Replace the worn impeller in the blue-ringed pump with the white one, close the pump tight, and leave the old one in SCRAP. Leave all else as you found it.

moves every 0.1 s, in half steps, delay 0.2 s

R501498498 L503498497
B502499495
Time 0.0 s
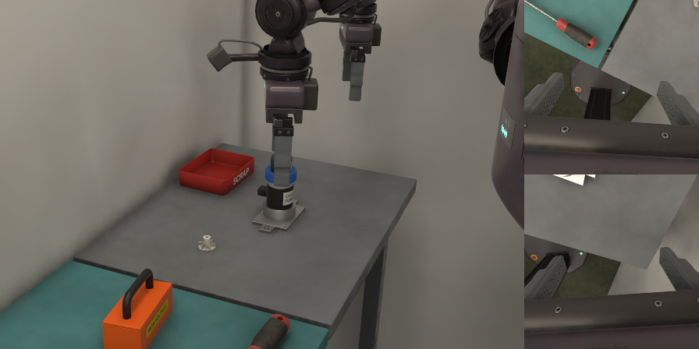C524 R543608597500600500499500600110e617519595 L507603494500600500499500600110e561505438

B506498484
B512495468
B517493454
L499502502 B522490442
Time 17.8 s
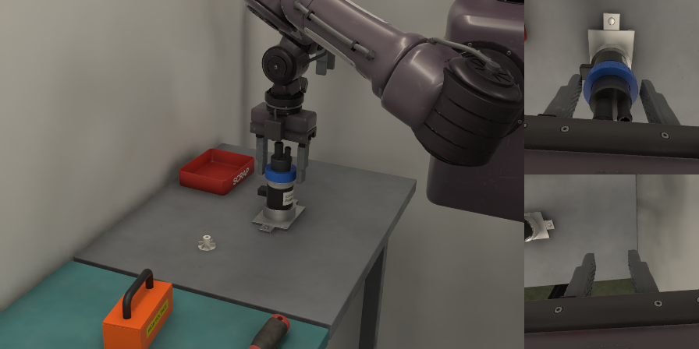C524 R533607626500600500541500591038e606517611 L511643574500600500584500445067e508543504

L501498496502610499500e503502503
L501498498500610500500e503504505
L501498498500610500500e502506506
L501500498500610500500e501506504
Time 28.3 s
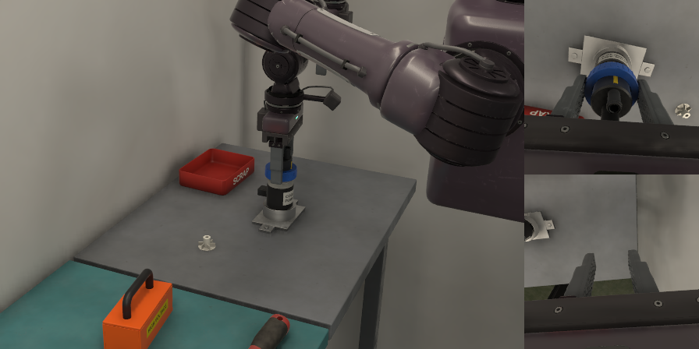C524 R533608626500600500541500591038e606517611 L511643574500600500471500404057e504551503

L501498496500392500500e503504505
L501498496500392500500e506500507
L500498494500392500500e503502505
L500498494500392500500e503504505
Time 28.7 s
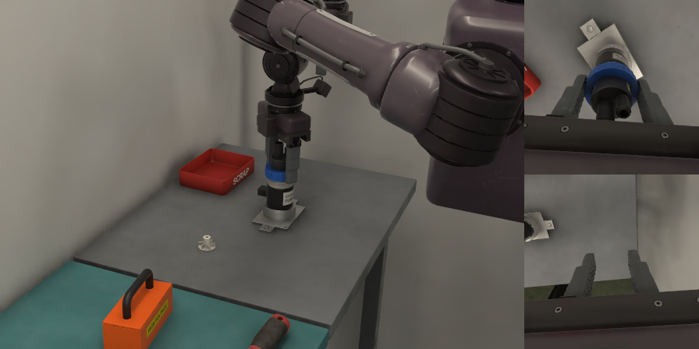C524 R533608626500600500541500591038e606517611 L511643574500600501559501419057e504551503

L500498494499392498500e506500507
L500498494499392498500e503502505
L500500494499392498500e504504507
L500500494499396498510e504506507
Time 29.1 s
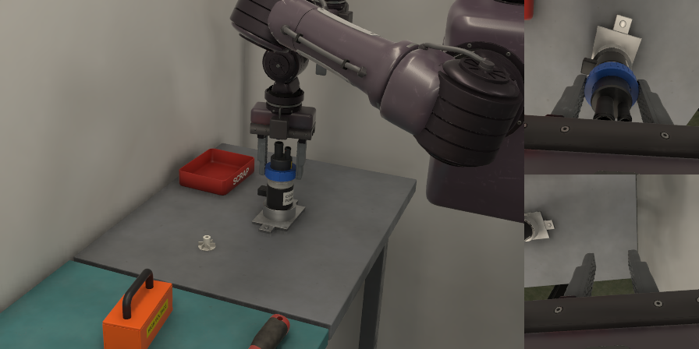C524 R533608626500600500541500591038e606517611 L511642575499600501599501488057e504551503

L503500495500422500500
L503500495500452500500
L502500493500476500500
hold
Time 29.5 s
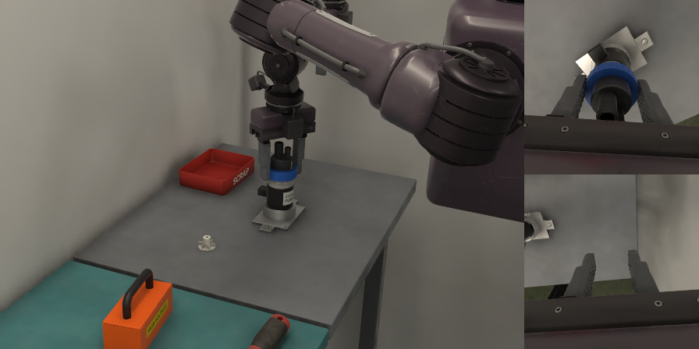C524 R533608626500600500541500591038e606517611 L510642574500600501586500551057e504552503

L501498498
hold
hold
hold
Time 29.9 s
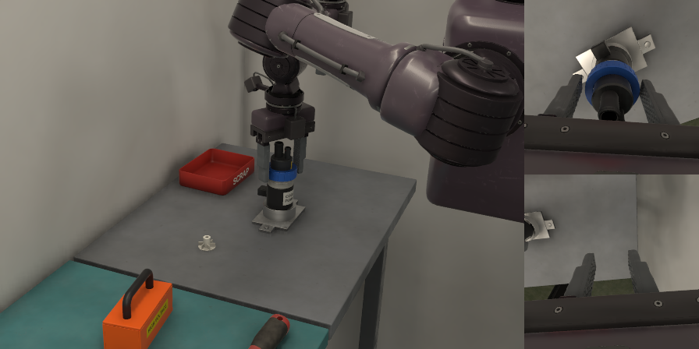C524 R533607626500600500541500591038e606517611 L511643574500600500582500557067e503553502

hold
L501488496
L501478496e509480504
L501474498e514470505
L503476497500500500500e512478505
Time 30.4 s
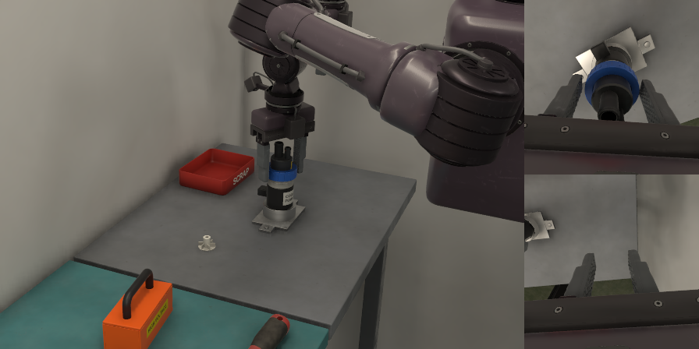C524 R533608626500600500541500591038e606517611 L511642574500600500582500557067e503552502

L501486498
hold
hold
L501498496500500500460
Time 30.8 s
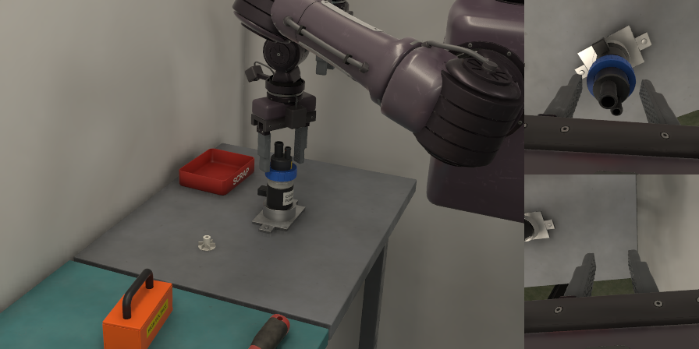C524 R533607626500600500541500591038e606517611 L511638574500600500582500557067e505547502

L503498495500500500460
L503498497500500500460
L501498498
hold
